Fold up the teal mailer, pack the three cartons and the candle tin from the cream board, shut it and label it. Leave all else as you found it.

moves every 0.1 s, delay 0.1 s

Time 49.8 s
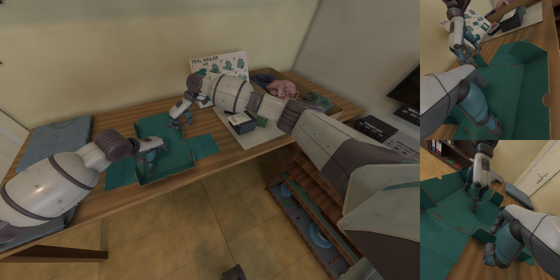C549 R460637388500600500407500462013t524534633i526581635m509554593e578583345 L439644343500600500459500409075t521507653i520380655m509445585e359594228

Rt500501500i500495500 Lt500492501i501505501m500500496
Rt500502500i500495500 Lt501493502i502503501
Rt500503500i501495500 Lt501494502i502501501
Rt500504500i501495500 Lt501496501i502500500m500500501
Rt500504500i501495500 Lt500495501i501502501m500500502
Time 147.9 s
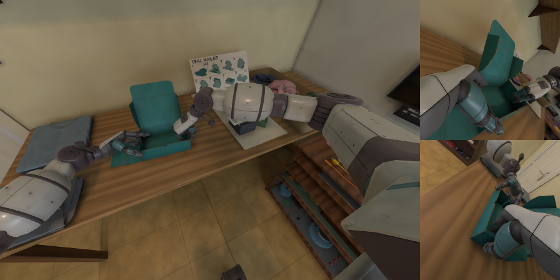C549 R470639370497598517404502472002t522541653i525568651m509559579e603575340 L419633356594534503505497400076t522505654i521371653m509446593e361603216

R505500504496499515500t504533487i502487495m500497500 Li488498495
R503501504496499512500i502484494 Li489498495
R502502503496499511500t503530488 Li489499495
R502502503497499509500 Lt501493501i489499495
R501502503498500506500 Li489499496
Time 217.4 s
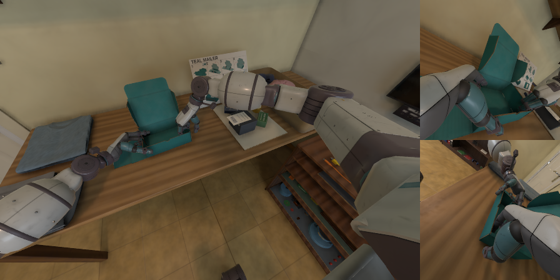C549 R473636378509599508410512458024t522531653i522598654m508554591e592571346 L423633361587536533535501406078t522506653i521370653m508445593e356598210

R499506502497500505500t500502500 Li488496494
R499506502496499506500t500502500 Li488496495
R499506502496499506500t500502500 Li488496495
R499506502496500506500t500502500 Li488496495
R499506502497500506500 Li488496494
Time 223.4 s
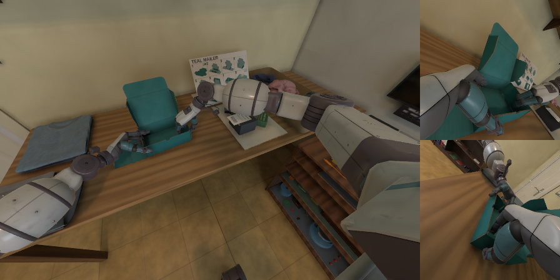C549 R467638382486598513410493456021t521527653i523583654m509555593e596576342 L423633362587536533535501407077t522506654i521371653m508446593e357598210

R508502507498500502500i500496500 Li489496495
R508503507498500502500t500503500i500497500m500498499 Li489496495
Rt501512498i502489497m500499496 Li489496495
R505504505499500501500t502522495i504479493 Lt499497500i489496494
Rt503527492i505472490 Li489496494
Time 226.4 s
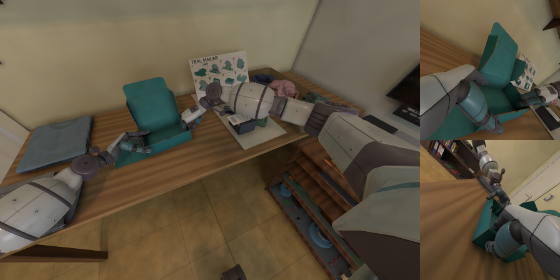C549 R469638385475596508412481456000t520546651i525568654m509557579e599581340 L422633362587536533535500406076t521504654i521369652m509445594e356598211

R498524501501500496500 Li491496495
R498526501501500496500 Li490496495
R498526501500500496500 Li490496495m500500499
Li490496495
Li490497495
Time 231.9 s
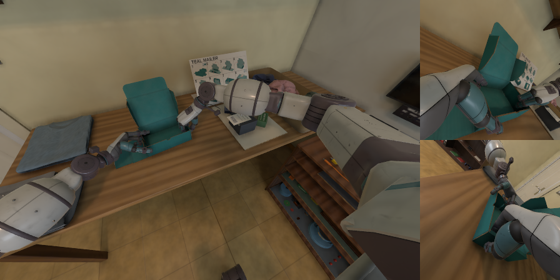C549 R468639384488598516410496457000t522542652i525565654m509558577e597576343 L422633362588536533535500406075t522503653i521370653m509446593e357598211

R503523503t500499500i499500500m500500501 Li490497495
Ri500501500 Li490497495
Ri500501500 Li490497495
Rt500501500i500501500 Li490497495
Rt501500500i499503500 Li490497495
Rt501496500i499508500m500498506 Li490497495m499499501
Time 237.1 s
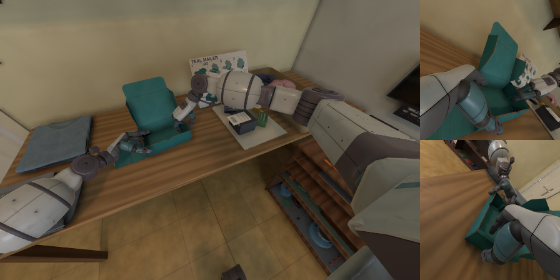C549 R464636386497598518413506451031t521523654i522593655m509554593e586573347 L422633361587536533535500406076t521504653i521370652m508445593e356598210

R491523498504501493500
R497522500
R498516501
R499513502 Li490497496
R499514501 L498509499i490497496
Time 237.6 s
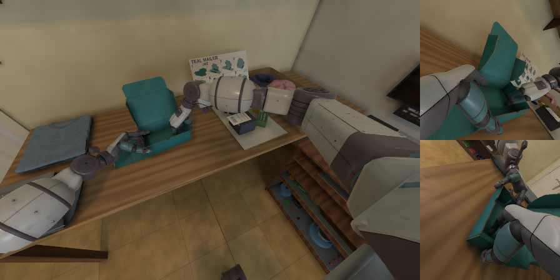C549 R462642386502598522413513452031t521522654i522592655m509554593e583573347 L422633361587536533535500407076t521504653i521370652m509446593e356598210

R500514502t500502500i500501500 L498495498i490498496e490483500
R500514502 L497481496i490498496
Rt500503499i499503500 L494472495497500498500i492498496m499500500
Rt500504499i499504501 L491473494500503502500i498499499m500501499
Rt500505499i499505501 L483483493502507506500t500502500i502504501
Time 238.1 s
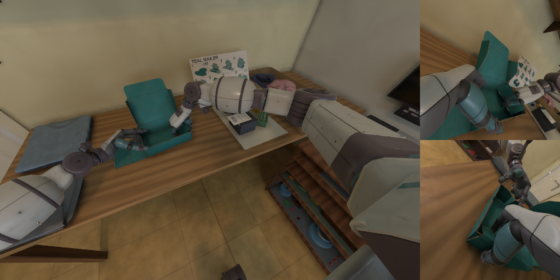C549 R462642385501598521413511452032t521520653i522590654m509554592e584574347 L422625359588535532535497407075t521503654i517371652m508445595e352589209

Rt500506499i499505501 L477493491503510509500t501504500i504504502m500501499
Ri499506501m500500501 L473496491505512510500i504502501
Rt500506499 L474496490505512510500m500500499
Rt500507499i499507501 L474497490505512510500
Rt500507500 L475497490505512511500e498497498
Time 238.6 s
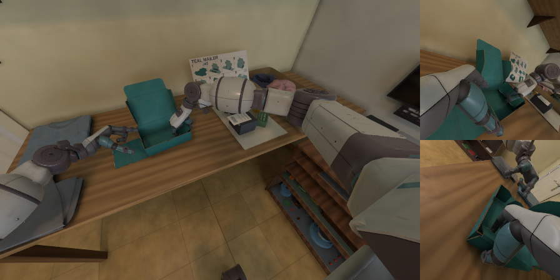C549 R462642385501598521413511451032t521521653i522591654m509555593e584574347 L410621353586548520518508402073t521507653i522381656m508446593e352590204

Rt500507500 L476498491505512511500e498495500
Rt500507500i499507502 L476498492505512511500e498494502
Ri499508502 L479501493505512511500e499496504
Rt500507499 L481503494505513512500t500499500i500496499
Rt500508499 L484505495505513512500t500495500i500500499
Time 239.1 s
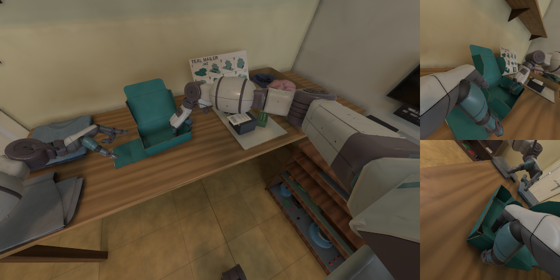C549 R462642386501598521413511451031t521522654i522591655m509555593e584574347 L398620347576564508493520402073t521507654i522382656m508445593e351588205

Ri499509501 L486505497506513512500t500492500i500504499
L488509498506513513500t500490500i500506499
Ri499510500m499499499 L490510499506514513500t500490500
Rt500508499 L491511500505514513500t500490500i500504499
L493511500505514513500t500492498i499507499
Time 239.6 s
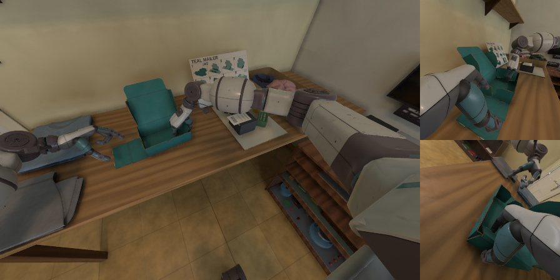C549 R462642386501598521413511451031t521522653i522592654m508555593e584574347 L392624344563578500468526409057t522494654i522388655m508445593e351588209

Rt500508499 L493511499506514514500t500491493i499509496
Ri498510501m500499499 L492512499506514514500t501491487i500510490
Rt500508499m501499499 L492511499506514513500t502490483i502509486e499493510
L493512499505513513500t502493486i503509484
Ri498511502 L493512499506513514500t501493492i502509490
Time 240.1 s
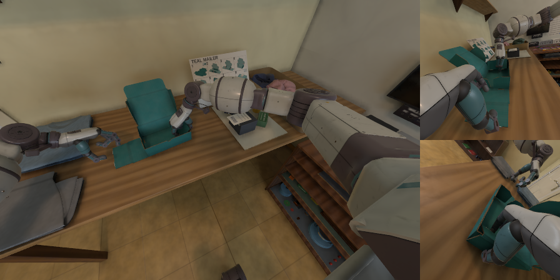C549 R462642385501598521413511451031t521522653i522592654m509554593e584574347 L387630343540591497440524424031t524477636i523406640m508445593e352586215

Rm500499500 L493511499506514513500t500493497i501504495
Rt500509499 L493512498506514513500t500496499i500503499
L492512498506514513500t500499500i500503500
Ri498512500 L493513498506513514500
L493511499505512512500t500499500
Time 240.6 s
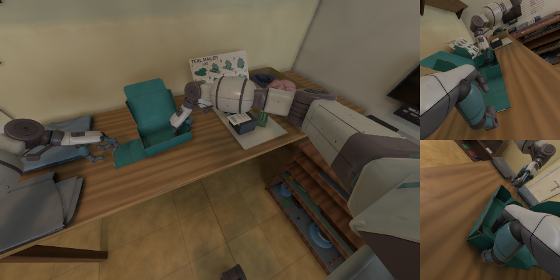C549 R462642386501598521413511451030t521523653i522592655m509554593e584574347 L384634341520598501421517441023t524472633i525412635m508445593e352585218

L496507499502507507500i500502499
Li500499500
Li500499500
Ri498512500m500501500 L499502502500500500500i500499500
Rt501507499i499508501
R500510501499500500500t500505499i500499500
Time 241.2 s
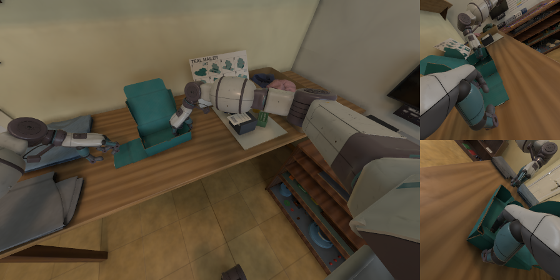C549 R462642386501598521413511451030t521523653i522593654m509554592e584574347 L382636341511599503415511449021t524471633i525413635m508445593e351584218

R501505502497500503500t501509499i501493500m500500498
R502500503496499505500t501514498i502487498m500500496
R503494503496499507500t501516498i502486498 L499501501
R504490502495499508500t501514498i501492499m500500496
R504488502495499509500t500511498i500495499m500500496e510502496
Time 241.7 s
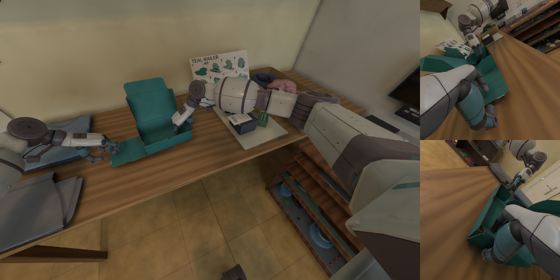C550 R463640385491599515414500450025t522526653i523586654m509556588e588576344 L382637340511599503415511449021t524471633i525413635m508445593e352584217

R503490502496498507500t501519496i502486497m500500496
R503496502498499505500t502528493i504475493m500500496
R502500501498499504500t501528493m500500496
R502501501t501530492i504474492
R502502501499500501500t501531492i504474492m500500497
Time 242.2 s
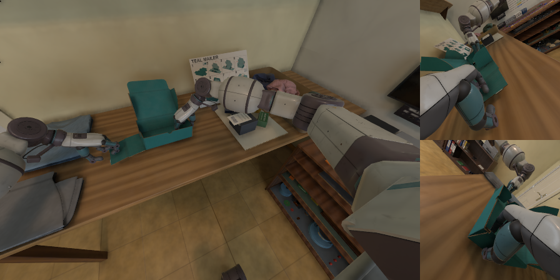C550 R464638386484598511415491448023t522528653i523586654m509557583e590577343 L382637341511599503415511449021t524471633i525413635m508445593e352584218

R502504501501501498500i504473492m500500497
R502503501 Li500500501
R502501501500500500500
R504500502499499502500t504530492m500499498
R505499503498499503500
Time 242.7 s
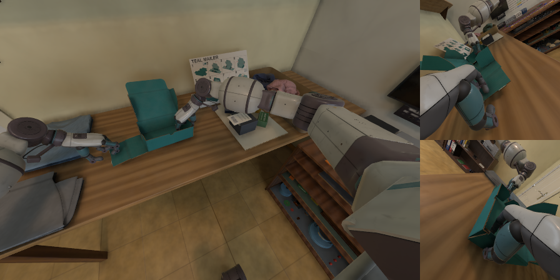C550 R465639387485598512414493449022t520529653i523586654m509557580e590577343 L382637341511599503415511449021t524471633i525413636m508445593e352584218

R506498504 Li500500499
R506498504498500503500
R504498503
hold
Li500501500
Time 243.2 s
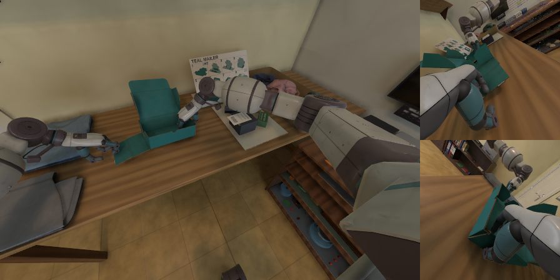C550 R467638388482598509415490448022t521528653i523586654m509556578e592578342 L382637341511599503415511448021t524471633i525413635m508445593e352584218

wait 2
Li500500501
R500499499
hold
R500498500
hold
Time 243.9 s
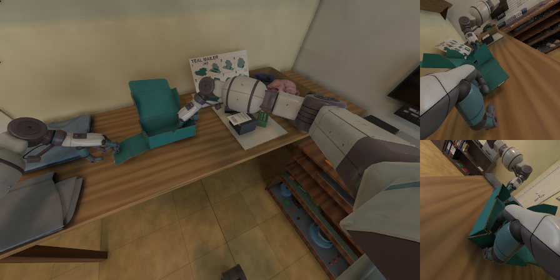C550 R467638388483598509415490448022t521528653i523585654m509556578e592578342 L382637341511599503415511449021t524471633i525414635m508445593e352584218

Li499499500
R500499500
hold
Rt505530492
hold
hold
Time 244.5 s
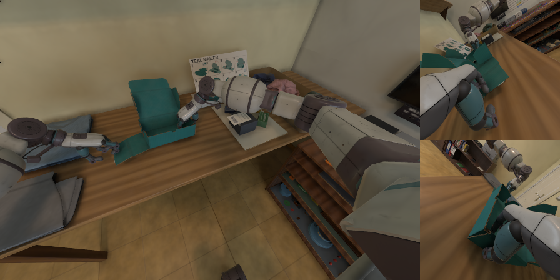C550 R467638388483598509415490448022t521528653i523585654m509556578e592577343 L382637341511599503415511449021t524471633i525413635m508445593e352584218

hold
hold
R500498499
R501497498
hold
hold
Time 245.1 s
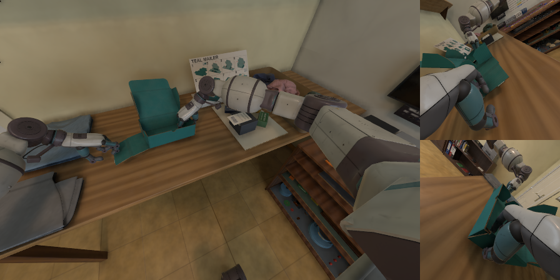C550 R468637388483598509415490448022t522528653i523585654m509556578e592577342 L382637341511599503415511448021t524471633i525413635m508445593e352584218

R500499500
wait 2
R499499499500500501500t503517496i502485496 Lt500503500i499496500
R498499499t500502500i500499500 Lt500507502i498492502
R497498498t500499500i500501500 Lt498509508i497487508
Lt496510513i496485514
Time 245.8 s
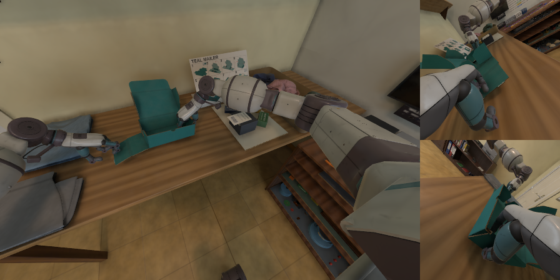C550 R467637387483598510415490448026t522525654i523588655m509556578e592577343 L382637341511599503415511449031t523477636i524405639m508445593e352584218

R498498499t500501500i500499500 Lt498509515i496483517
R498499499i500499500 Lt499510512i499495511
R497499498t500500499i499502499 Lt503510506i501496504
R497499498t500498499i498506499m500499507 Lt503510502i502496500
R497498498t500499499i498507499m500497511 Lt503512501i501491500
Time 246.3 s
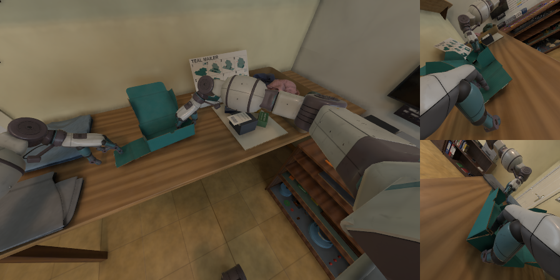C550 R466636387482598510415490448033t521520653i523591654m509556578e592577343 L382637341511599503415511448053t522491653i521390655m508445593e352584218

R497498498m500496512 Lt501510501i500493500
R497498498t500503500i499502500m500500511 Lt498506500
R497499499t500507500i500496500m500501506 Lt497502500
R497499499t501514499i502487500m500502499
R498499499t501522497i503478497m500500496
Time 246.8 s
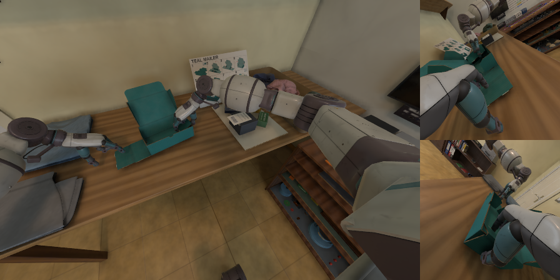C550 R464635386482598509415489448036t522519653i521597654m509554592e591577343 L382637341511599503415511449068t522503653i521382655m508445593e352584218

R499499499500500500500t501526495i503474495
Rt501518497i502483497m500500496
Rt501510499i501491499m500500496
Rt501505500i500496500m500500496
Rt501502500i500498500m500500496
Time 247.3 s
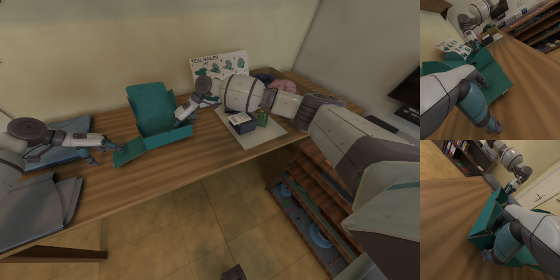C550 R464635386483598510415491448028t521525653i522592654m509555586e591577343 L382637341512599503415511449068t521503653i521382655m508445593e352584218

Rt501501500i500499499m500500496
R500500500t501500500i500500499
Rt501500500m500500499 L500499499
Rt501500500i500499500m500500502
Rt501500500i500499500m500500504
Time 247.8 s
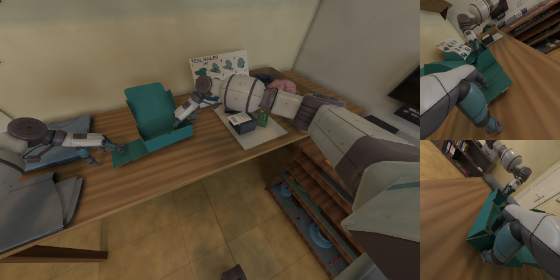C550 R464635386482598510415490448033t521521653i522596654m509555582e591577343 L382637340511599503415511449068t521503653i521382655m508445593e352584217

Rm500500505
Rt501505500i500495500m500500503
Rt501509499i501491499m500500499
Rt501512499i501488499m500500496 L505500500499500502500
Rt501510499i501490499 L519497501496499508500
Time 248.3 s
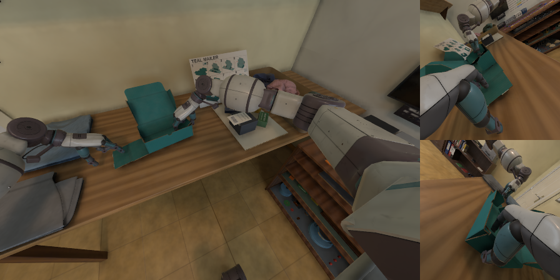C550 R464635386482598510415490448033t522522653i522594654m509555585e591577343 L382637340511599503415511448068t521503653i521382655m508445593e352584217

Rt501508499i501493499m500500496 L533495502494498514500e498487514
Rt501505500i500496500m500501497e501497501 L540493504492497517500e500485521
Rt501505500i500498500 L538495503493497515500e503489524
Rt502504500i500499500m500500501 L530501503495498510500i500495499e505495520
Rt502502500i500498500m500499504 L518508502497499506500i500499500
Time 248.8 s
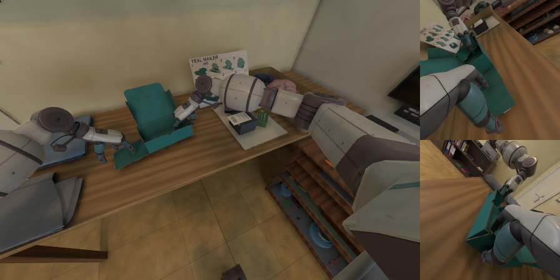C550 R464635386482598510415490448034t521521653i522596655m509556580e590576343 L398635341488599491418485445068t521503653i521382655m508446593e352579226

Ri500498500m500499505 L510512502
Rm500499505 L506514501
Rt502506500i500495499 L503514500
Rt503510499i500492499m500500501 L501512499
R500499500t503515498i500488498m500501498 L501511499
